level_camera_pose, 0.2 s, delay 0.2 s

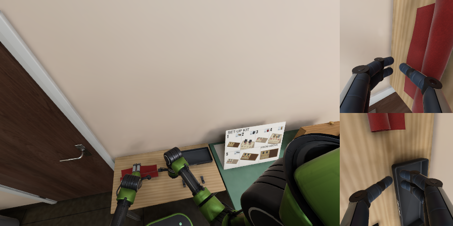R 13 901 322, -6 92 39, -13 -40 91, 14, tips 0 -16 145, 12 15 146, -12 15 146. L -202 900 322, -11 59 80, 8 81 -58, 10, tips 0 14 146, 12 -13 147, -12 -13 146. Base. Camera 1828, 0 75 66, 100 0 0
R503725330494592539487460591014t500500500i500500500m500500500 L449725330489559580508581442010t500500500i500500500m500500500 B500500500

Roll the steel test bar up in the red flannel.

R503725330494592540487460591013 L450730325489559580508581442011m500499500
